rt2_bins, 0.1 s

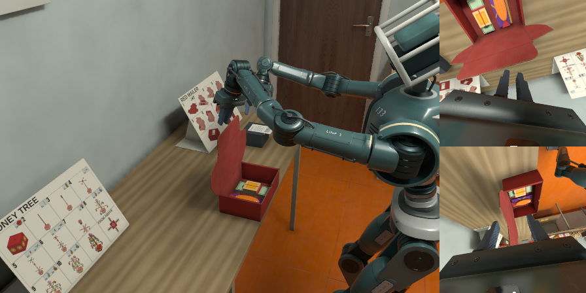R 601 -213 1059, 0 58 -81, -100 2 1, 59. L 638 39 1133, 30 0 -95, 48 86 15, 16. Base. Camera 137 1234 1763, 35 -80 -49, -92 -38 -3

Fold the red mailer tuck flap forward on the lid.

0 135 130 127 128 128 128 119 128 128 128 128 128 128 219 128 128 128
